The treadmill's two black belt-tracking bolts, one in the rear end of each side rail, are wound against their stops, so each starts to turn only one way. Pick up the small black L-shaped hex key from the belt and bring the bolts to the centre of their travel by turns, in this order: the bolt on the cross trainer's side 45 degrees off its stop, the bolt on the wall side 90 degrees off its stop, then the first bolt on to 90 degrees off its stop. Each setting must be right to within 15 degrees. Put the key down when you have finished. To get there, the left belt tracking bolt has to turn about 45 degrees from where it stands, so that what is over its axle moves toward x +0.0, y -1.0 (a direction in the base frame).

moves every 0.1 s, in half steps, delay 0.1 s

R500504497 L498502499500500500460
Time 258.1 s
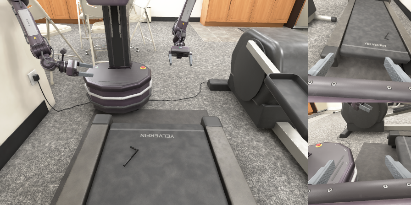C534 R418608485592528528529502404110e332520504 L544603498499545411400496500110e566502558

R496494489 L493500487503502500460
R492478478499498502500 L482496468504504498460
R486458463498494503500 L470492445508506496460
R483442451496492505500 L459488426511510496460
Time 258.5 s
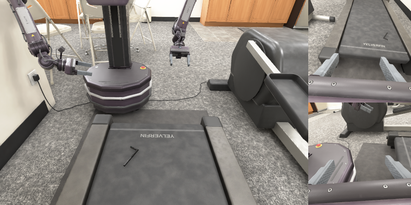C534 R417604482591530529530501405110e332517503 L541602493497547412400497502083e566500556

R482432442496494505500 L452484416512512497460
R482428439495492503500 L450484412514512496467
R479426437495492503500 L449484410514512496500
R479426437496492505500 L449484410514512496500
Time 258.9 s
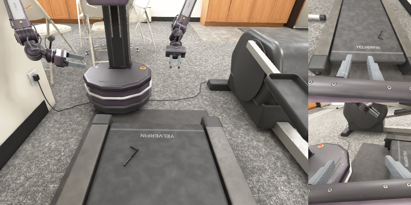C534 R413587469588534533535498406110e330506499 L531597474492555417400500510028e567495550

R479426437495492506500 L449486410515514497500
R479426437495492506500 L449488410515514497500
R480426438496492505500 L451486410515512494500
R480426435495492503500 L451486410515512494500
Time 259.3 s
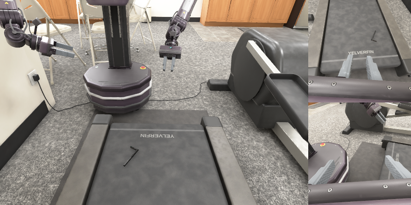C534 R409572457585539536540497408110e331494495 L521594456486563423402501518028e566499549

R480426435495492503500 L451486410515512494500
R479426437496492505500 L453486411514512496500
R479426437496492505500 L453484411514512496500
R478424434495492506500 L451484410515512494500
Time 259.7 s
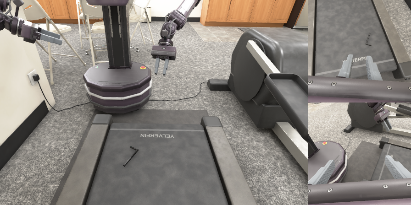C534 R404552442581543540546495412110e336484491 L509589434481572433404502529028e560518543

R478426434495492506500 L451482410515512494500
R480426433495492503500 L451482410514512496500
R480430435495494503500 L451482410514512496500
R480436438496494505500 L451482410514512496500
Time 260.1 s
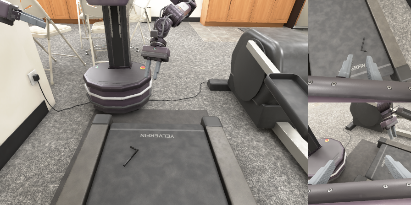C534 R400536430577548542551493414110e346477485 L500585416479579442407502537028e547530522

R482446445496494505500 L452482413512512497500
R488462457 L456486417512510497500
R492478471497498500500 L465488431511508496500
R497494482 L474492449508506496500
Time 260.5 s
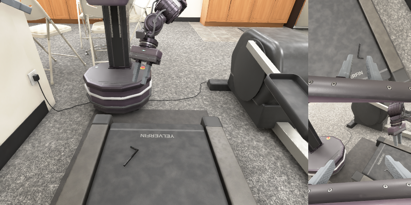C534 R396523419574552544555492417110e357479481 L488580396476585453411500546028e530527499

R499502489500500500500 L486498469
L496502486
L501506496500500500500
hold
R497504490
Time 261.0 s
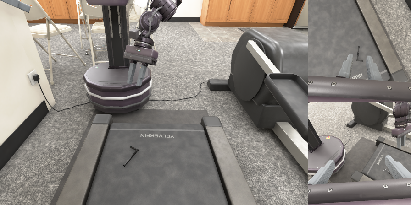C534 R396522419573552544555492417110e359480480 L485579391476587456412500548028e522522491

R497506490 L501506496
R497512490e484480508 L501512496e513514510
R497522490e485490509 L501522496e513524510
R499530489e481498511 L499532494e514532508
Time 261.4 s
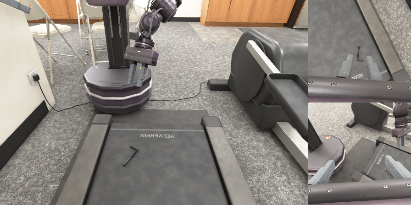C534 R396524419573552544555492417110e359480480 L485581391476587456412500548028e522522491

R499536489e478506511 L499538494e514538508
R497542490e478512511 L498544496e514544508
R499550492e480516509 L500550497e514548511
R499554492e480518509 L501554496e513546510
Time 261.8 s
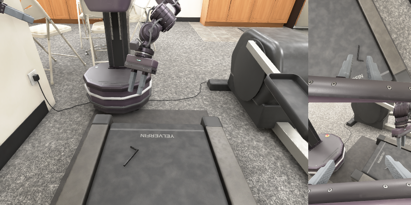C534 R396531419573552544555492417110e359488480 L485588391476587456412500548028e522530491

R499552492e480518509 L501552496e513544510
R497544490e480514509 L498546496e514544508
R499542492e483514509 L498542496e514544508
R499546492e483516509 L501546496e514544508
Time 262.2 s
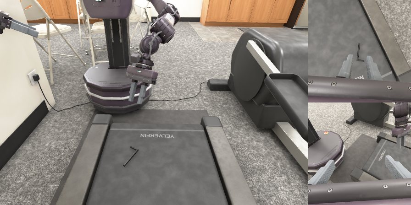C534 R396543419573552544555492417110e359497480 L485599391476587456412500548028e522540491

R499544492e483516509 L501546496e514544508
R499544492e480516509 L500546497e514544508
R499544492e481516508 L500546497e512544507
R499546492e483518509 L500548497e511544509
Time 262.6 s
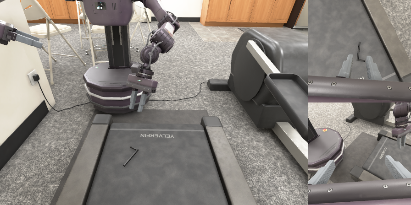C534 R396552419573552544555492417110e359507480 L485609391476587456412500548028e522549491

R499544492e483516509 L498546496e512544507
R499546492e483518509 L499546494e512544507
R499546492e483518509 L501546496e512544507
R498546493e483518509 L500546497e511544509
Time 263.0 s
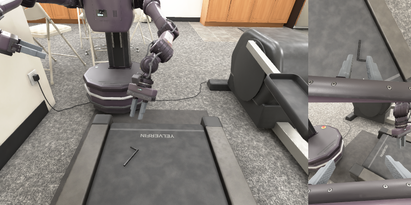C534 R396562419573552544555492417110e359516480 L485619391476587456412500548028e522559491

R498542493e483516509 L500544497e512542507
R499546492e484520508 L500546497e512544507
R499548492e484520508 L500546497e512544507
R498544493e484518508 L500546497e511542506
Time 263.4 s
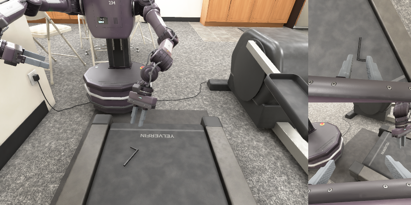C534 R396571419573552544555492417110e358525480 L485628391476587456412500548028e522569491

R498542493e484516508 L501544496e511542506
R499546494e484518508 L500546497e511544506
R499548494e484520508 L500548497e511544506
R499546494e484522508 L500548497e511544506
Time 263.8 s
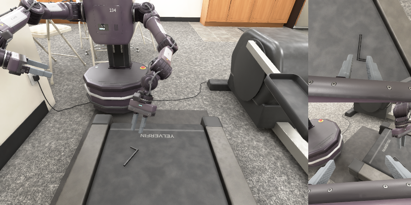C534 R396581419573552544555492417110e358534480 L485637391476587456412500548028e522578491

R499546494e484522508 L500546497e511544506
R499542492e485520509 L500542497e511544506
R498534493e485516509 L501536498e511540506
R499526494e485506509 L500528497e511530506
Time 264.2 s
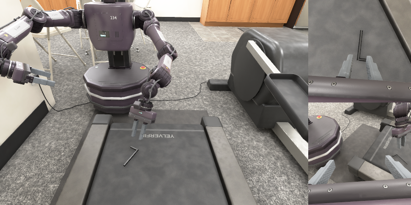C534 R396590419573552544555492417110e358544481 L485647391476587456412500548028e522588491

R499518494e487496507 L500518497e509516505
Re487486507 Le509506505
L500506497
hold
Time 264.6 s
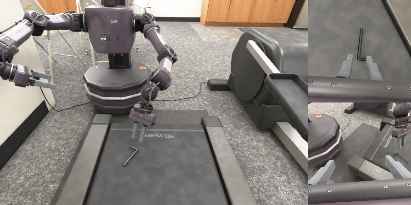C534 R396592419573552544555492417110e358548481 L485649391476587456412500548028e523592491

hold
L496524489500502500500
L492542481500504500500
L491552480502504501500
L490552477500504500500
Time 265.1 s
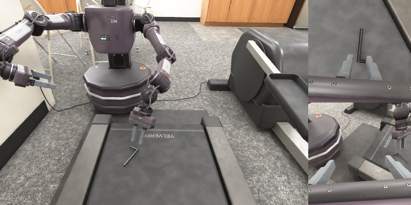C534 R396592419573552544555492417110e358548481 L485652390475586456413500549028e520592490

L492544481
L496536486
L497532488
L496528489
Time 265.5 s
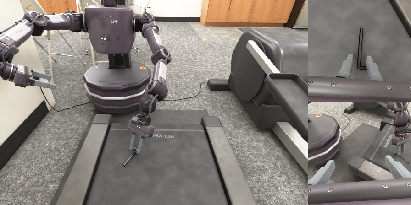C534 R396592419573552544555492417110e358548481 L483662386474586457414500551028e513592487

L499518492
hold
hold
L499506494500500500472
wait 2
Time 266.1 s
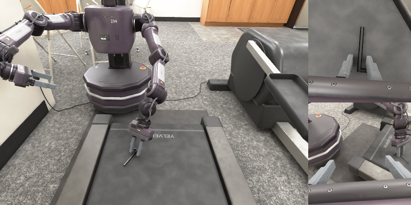C534 R396592419573552544555492417110e358548481 L482665385474586457414500551028e511591486

hold
hold
hold
hold
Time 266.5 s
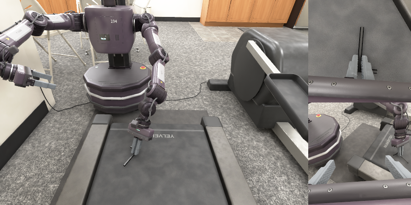C534 R396592419573552544555492417110e358548481 L482665385474586457414500551007e511591486

hold
hold
L501508496
L501510493
L499512492
L501512493
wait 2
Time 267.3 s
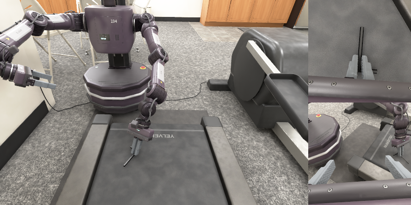C534 R396592419573552544555492417110e358548481 L482665385474586456414500551007e510591485

L503488500503500500500
L506464505
L513442510500496500500
L522442520500492500500
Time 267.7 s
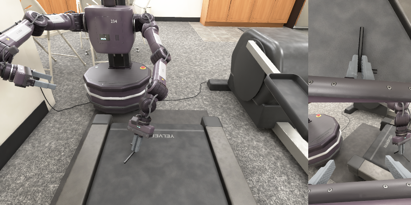C534 R396592419573552544555492417110e358548481 L483661385475587457414500551007e513591486

L536462529500482500500
L548488536502472501500e560528550
L556502539502466501500
L558504539500464500500
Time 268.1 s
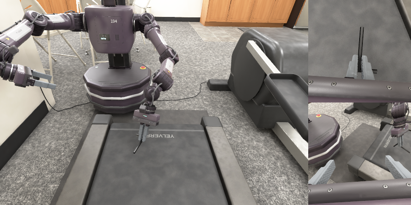C534 R396592419573552544555492417110e358548481 L491651392481587454408500538007e526594494

L556504539500464500500
L557504540500466500500
L559506542500466500500
L558506543500464500500
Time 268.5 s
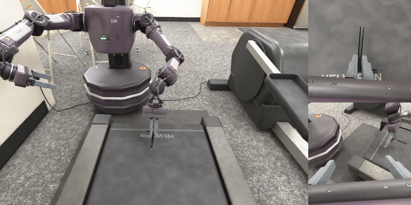C534 R396592419573552544555492417110e358548481 L505651403496587450400500508007e535599505

L556504542501464498500
L558504543501466498500
L558504543500466500500
L558506543500464500500
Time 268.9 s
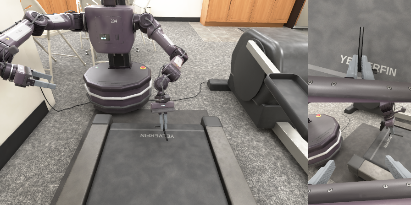C534 R396592419573552544555492417110e358548481 L518652414510587451402500481007e542599514

L558504543500464500500
L558504543500464500500e521498535
L559504545501464498500e518500532
L558506546501466498500
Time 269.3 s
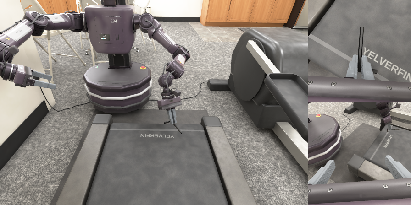C534 R396592419573552544555492417110e358548481 L531652424523586455411500454007e547599522

L556504545501466498500
L556504545502464501500
L558504546500464500500
L557504548501464498500
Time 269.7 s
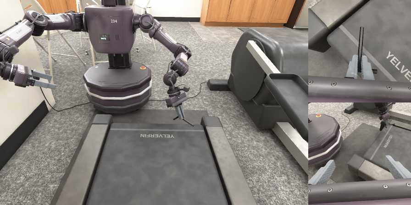C534 R396592419573552544555492417110e358548481 L544652435534586463427500432007e550599527

L555504546501464498500e520478516
L556504545500464500500e529462515
L556504545500464500500e536448513
L555504546502464501500e537436509
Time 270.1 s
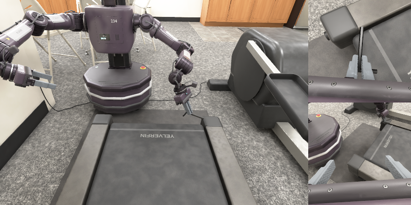C534 R396592419573552544555492417110e358548481 L557652446543586474448500415007e554595530

L555502549502464501500e537426509
L555502546501464498500e533430511
L557504548501464498500e526438513
L555504549500464500500e522442515
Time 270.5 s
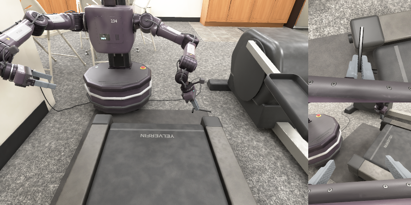C534 R396592419573552544555492417110e358548481 L569652457549586487473500404007e560582531

L554502548500464500500e519450518
L552500547500466500500e515456517
L554502548501466498500e512460514
L551506545501466498500e510468516
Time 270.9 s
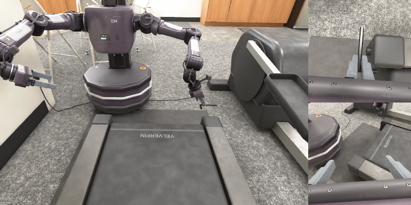C534 R396592419573552544555492417110e358548481 L581652468551586500501500400007e564573532

L544520538499470492500e507480511
L534536527498478486500
L522558515500488477500
L513574506499496469500
